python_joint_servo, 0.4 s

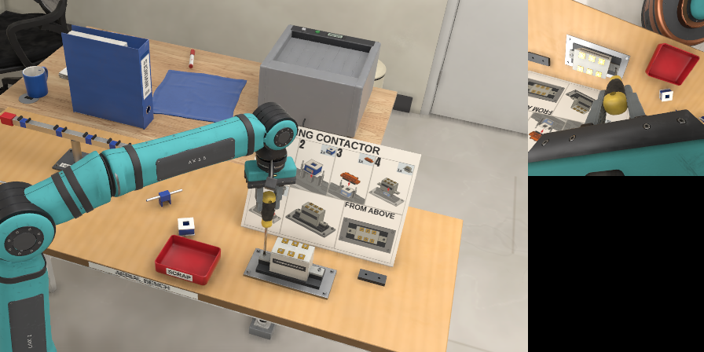R joints 36 0 88 0 90 -73, 546 -357 213, 1 0 -100, -60 80 -1, 31. Camera -531 -771 1230, 72 29 -63, 41 -91 6
arm.servo_j([0.635, 0.008, 1.544, 0.001, 1.579, -1.277])
arm.gripper.move(0.031)

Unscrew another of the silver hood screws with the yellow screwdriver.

arm.servo_j([0.635, 0.006, 1.547, 0.004, 1.581, -2.344])
arm.gripper.move(0.022)
